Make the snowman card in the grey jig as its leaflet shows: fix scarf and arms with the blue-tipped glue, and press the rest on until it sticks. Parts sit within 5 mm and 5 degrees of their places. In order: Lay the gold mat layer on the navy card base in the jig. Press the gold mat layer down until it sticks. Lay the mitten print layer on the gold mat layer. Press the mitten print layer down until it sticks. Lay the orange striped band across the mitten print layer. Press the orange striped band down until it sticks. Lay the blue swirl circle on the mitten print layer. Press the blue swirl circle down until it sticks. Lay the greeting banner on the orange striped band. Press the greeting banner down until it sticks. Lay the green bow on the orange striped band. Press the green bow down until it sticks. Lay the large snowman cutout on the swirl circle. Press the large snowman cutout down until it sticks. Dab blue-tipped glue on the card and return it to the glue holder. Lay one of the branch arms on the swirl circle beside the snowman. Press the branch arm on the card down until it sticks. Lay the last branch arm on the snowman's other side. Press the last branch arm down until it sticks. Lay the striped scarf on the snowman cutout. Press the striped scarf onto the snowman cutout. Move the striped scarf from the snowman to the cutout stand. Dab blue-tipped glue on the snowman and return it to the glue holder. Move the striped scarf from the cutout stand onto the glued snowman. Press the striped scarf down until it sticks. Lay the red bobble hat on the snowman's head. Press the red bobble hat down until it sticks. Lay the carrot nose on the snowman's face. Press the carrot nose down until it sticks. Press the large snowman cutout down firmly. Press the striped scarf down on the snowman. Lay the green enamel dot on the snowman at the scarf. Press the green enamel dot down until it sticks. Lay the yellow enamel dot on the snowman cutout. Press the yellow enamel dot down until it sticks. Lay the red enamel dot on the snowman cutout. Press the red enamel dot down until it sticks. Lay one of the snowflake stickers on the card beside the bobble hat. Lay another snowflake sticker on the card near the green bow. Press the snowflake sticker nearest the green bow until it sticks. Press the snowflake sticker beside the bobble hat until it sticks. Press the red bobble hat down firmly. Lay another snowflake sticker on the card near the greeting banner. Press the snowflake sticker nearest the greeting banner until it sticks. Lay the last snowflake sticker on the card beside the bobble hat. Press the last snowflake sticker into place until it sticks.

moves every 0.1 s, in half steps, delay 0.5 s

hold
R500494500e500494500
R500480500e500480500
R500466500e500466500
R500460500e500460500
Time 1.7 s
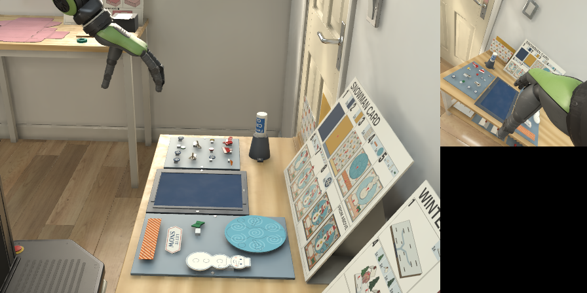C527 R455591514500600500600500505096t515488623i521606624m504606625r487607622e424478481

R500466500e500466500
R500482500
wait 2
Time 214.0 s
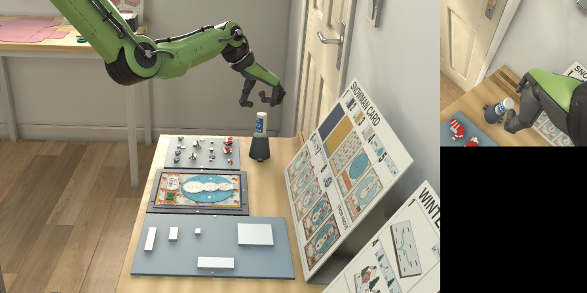C527 R532622559500600500599500515028t516517607i516577608m506543574r490540566e459573498

hold
B504500504
B517500517
B533501533
R504504511 B543502545
B544502546
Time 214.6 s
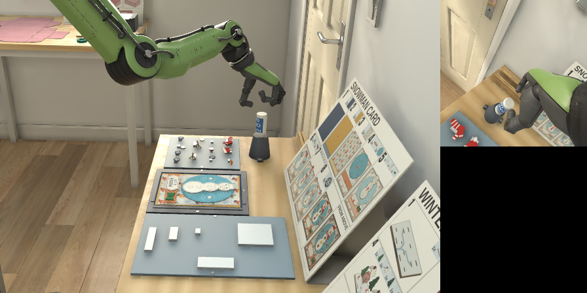C527 R532623559499600500599501516028t516517607i516577608m506543574r490540566e459573499

R500502507 B536501535
B520500519
R494492487
R496494485
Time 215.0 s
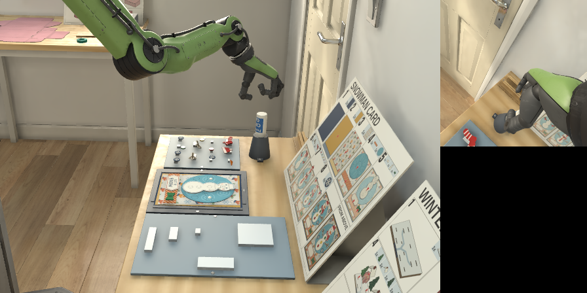C527 R532622575500600500598500521028t516517607i516577608m506543574r490540566e462573508

hold
R502502504
hold
hold
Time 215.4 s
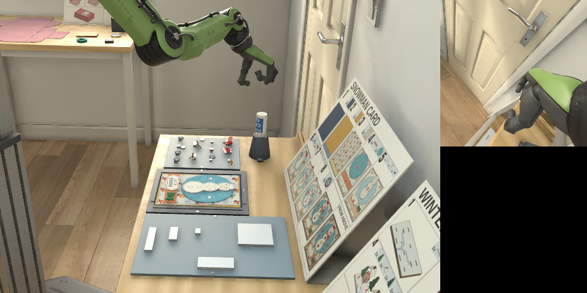C527 R532623603499600499595501530028t516517607i516577608m506543574r490540566e468573531

hold
hold
hold
hold
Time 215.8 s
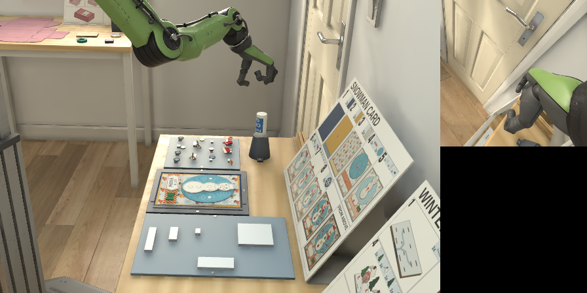C527 R531623601500600500596501530028t516517607i516577608m506543574r490540566e468573530

hold
hold
R490502493501510506500
R482508488501520510500
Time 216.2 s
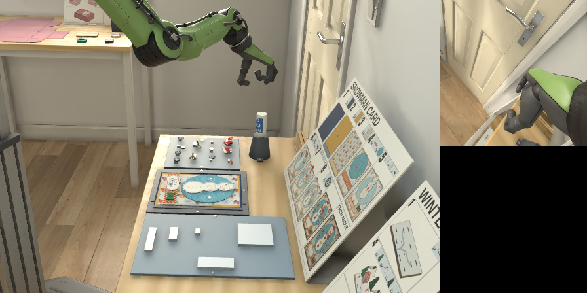C527 R531622600500600500596500530028t516517607i516577608m506543574r490540566e468573530

R473512482500528514500
R471512478499532516500
R468512476499536516500
R468514476499536516500
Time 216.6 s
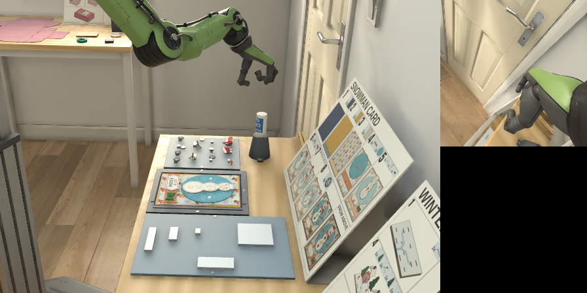C527 R531623600499600500596501529028t516517607i516577608m506543574r490540566e468573530

R467514478497536515500
R467514478497538515500
R467514478496538514500
R467514478495538511500
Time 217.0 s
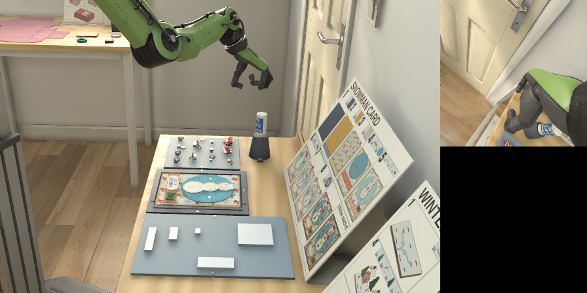C527 R526625597489599501599511509028t516517607i516577608m506543574r490540566e467574530

R468514476495536511500
R466514475493538510500
R465516477492538509500
R464518478492538509500
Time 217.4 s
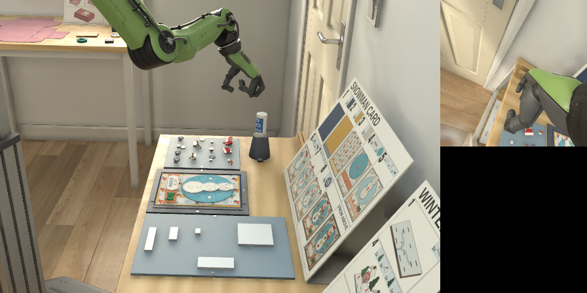C527 R518628592480598504596521482028t516517607i516577608m506543574r490540566e465575530

R465522477493538507500
R465526477492538504500
R463528476492538504500
R463530476491538503500
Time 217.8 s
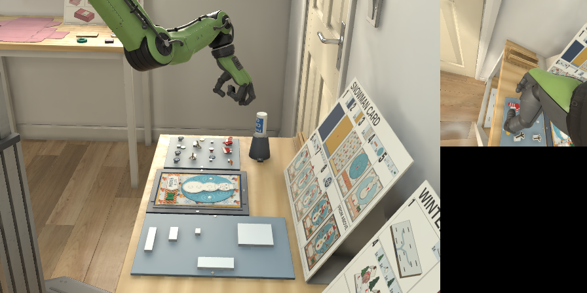C527 R511631587474596507586526456028t516517607i516577608m506543574r490540566e463576531

R463532476489538502500
R463532476489538502500
R462530474487538501500
R462530474486536500500
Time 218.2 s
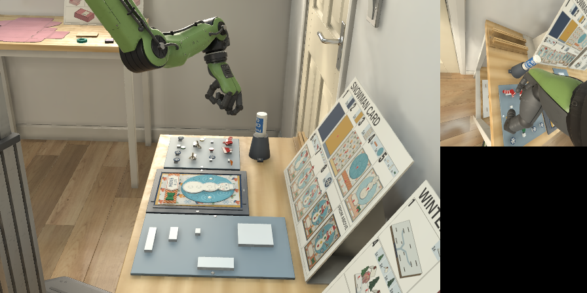C527 R504636583472596509570527434028t516517607i516577608m506543574r490540566e460578532

R461530476487536498500
R463530476485536497500
R468528479485530497500
R476520486487524498500
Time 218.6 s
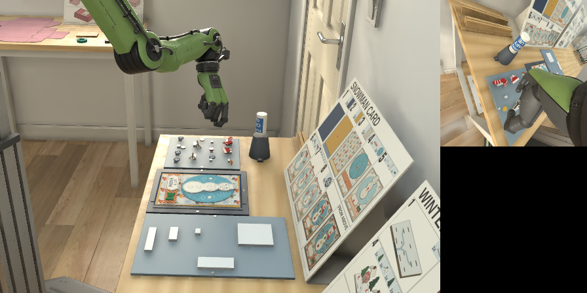C527 R496642578473596510548522415028t516517607i516577608m506543574r490540566e457579533

R486512493
hold
R498500499500500500500
hold
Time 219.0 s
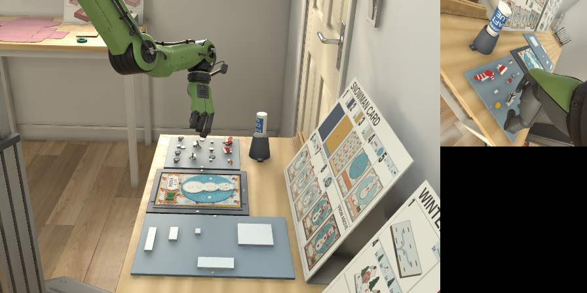C527 R489648572477597506525512404028t516517607i516577608m506543574r490540566e453580535

hold
hold
hold
hold
R509506489499500497500
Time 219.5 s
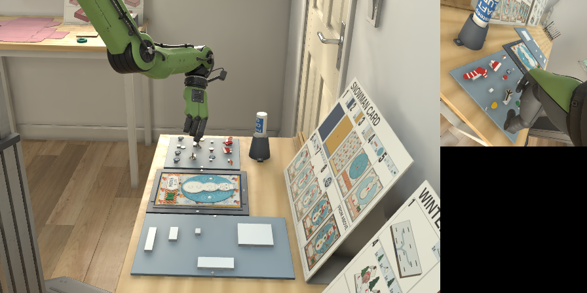C527 R486651571478597503517507402028t516517607i516577608m506543574r490540566e452580536

R517514478501498496500
R513520480
R507520490
R503516499
R500514500499500502500
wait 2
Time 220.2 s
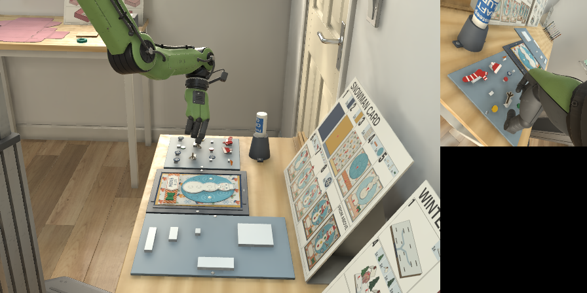C527 R488652569479598503518507402028t516517607i516577608m506543574r490540566e453581535

R500500500
R500500500
Rt501505500i501496500
Ri501495500
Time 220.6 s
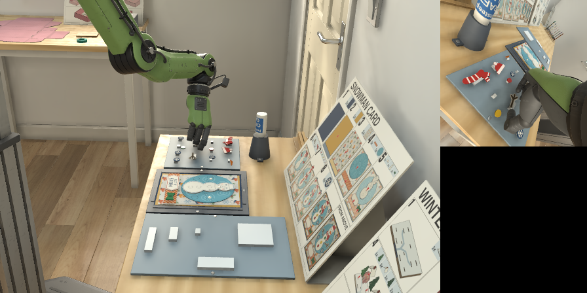C527 R489656568479598503518507402028t516517607i516577608m506543574r490540566e453580536

Rt501505500i501495500
Ri500495500
Ri500495500
Rt499497500i500499500
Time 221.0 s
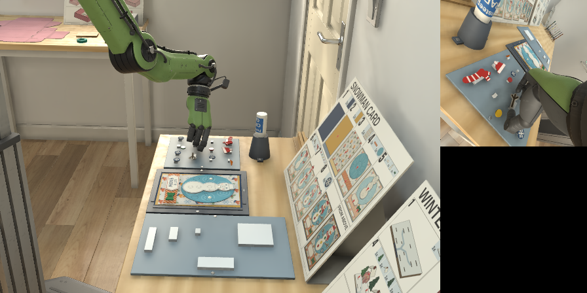C527 R489656567478598503518507402028t516517607i516576608m506543574r490540566e453580536

Rt499500499i500498498m500500498r500500499
Rt500502499i501498498m500500497r500500497
Rt500504499i500496499m500500497
R500492500i500496500m500500497r500500497
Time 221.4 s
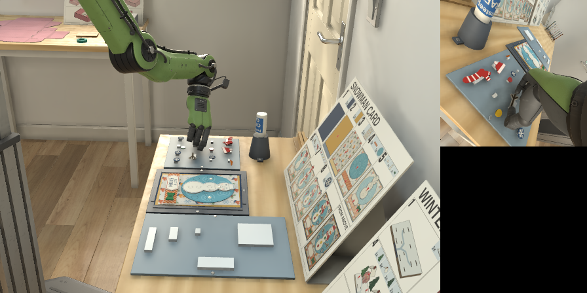C527 R489656568478598503518507402020t517522607i517571608m506543574r490540566e453580536

R500484500501500498500t500502500i500497500m500500497r500500497
R500478500t501504501i500496501m500500504r500500503
R498484499501500498500i500496501
R500492500t501504500i500496501
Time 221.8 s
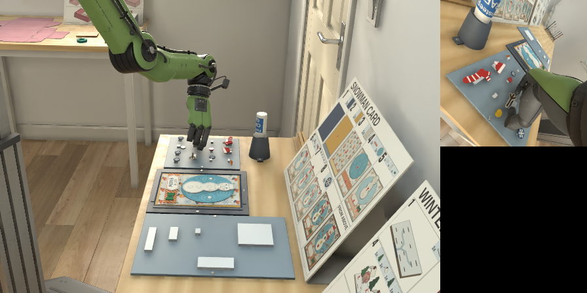C527 R489656568478598503518507402019t516522606i517568607m506543572r490540564e453580536

R500498500500500500500t500504500i500495500
Rt500504500i501495500
Rt500504500i501495500
Rt500504500i500495500
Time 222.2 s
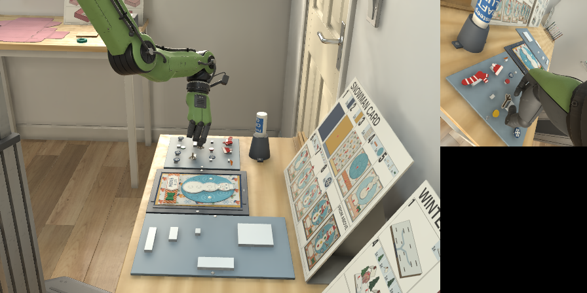C527 R489653568480598503518507402012t517526606i518564607m507543572r490540564e453581534

Rt500504500i500495500
Rt500504500i500495500
Rt500503500
R507496490499502497500t500494500i499512500
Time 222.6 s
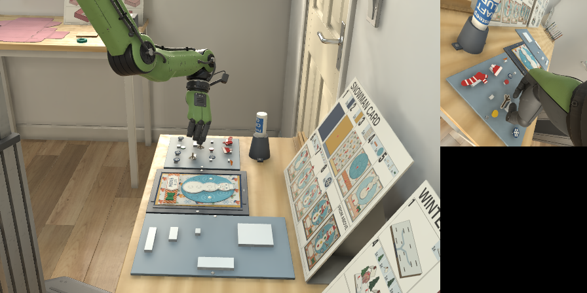C527 R489652568480598504519507402005t517531607i518558608m507543575r490540566e453581534

R521488468497504491500t499486500i497522499
R539484445494508484500t499485500i498519499
R553490425491512477500i498511499
R558498421491514477500t500495500i500504500
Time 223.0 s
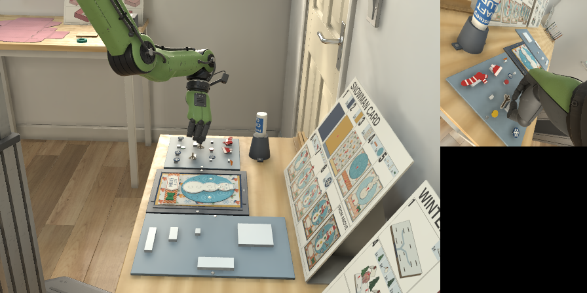C527 R489652568480598504519507402000t517535607i519552608m507543575r490540566e453581534

R552504429492512480500
R536504450494508487500
R518502473497504493500
hold
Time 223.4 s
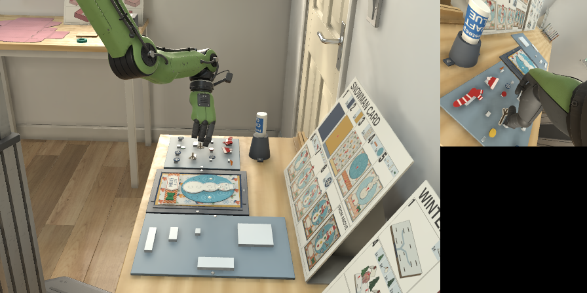C527 R495650560488599501515503401020t516522607i517572607m507543575r490540566e454581529

hold
hold
R499500497500500500500 B499500504
B496500516
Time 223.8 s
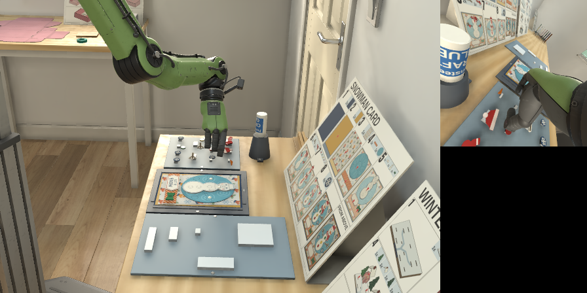C527 R504651547500600497508497400025t517519607i517575608m507543575r490540566e458580520

B491500534
R498498503 B487499550
B485499560
B484499562
B485499557
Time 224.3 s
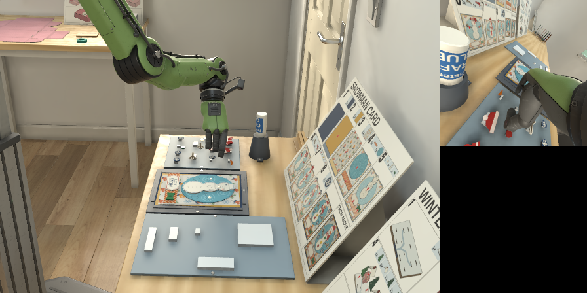C527 R504651547501600496508496400025t517519607i517575608m507543575r490540566e459580520

B488500546
B493500530
hold
R501502502
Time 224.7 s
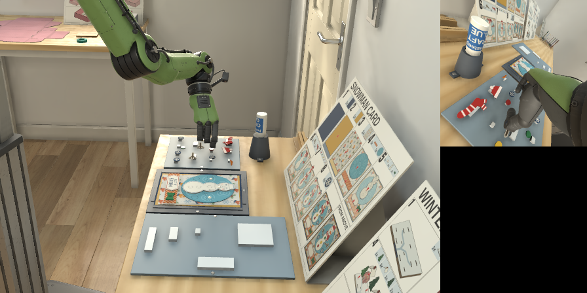C527 R496651562501600497523497403025t517519607i517575608m507543575r490540566e456580527

hold
R500500500
hold
hold
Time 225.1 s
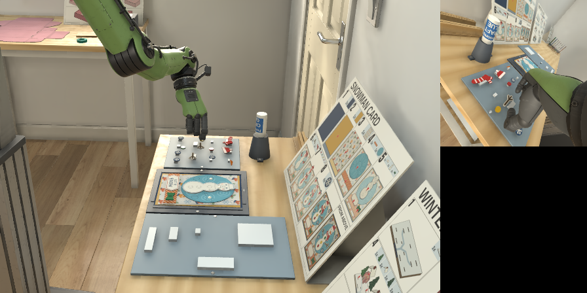C527 R489651571502600497534497406025t517519607i517575608m507543575r490540566e452580533

hold
hold
hold
hold
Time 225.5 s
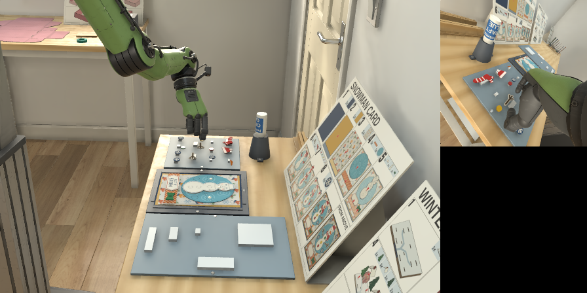C527 R489651571501600497534496406025t517519607i517575608m507543575r490540566e452580533

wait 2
R508512494
R512524487
R512528487
R509524492
R505518496
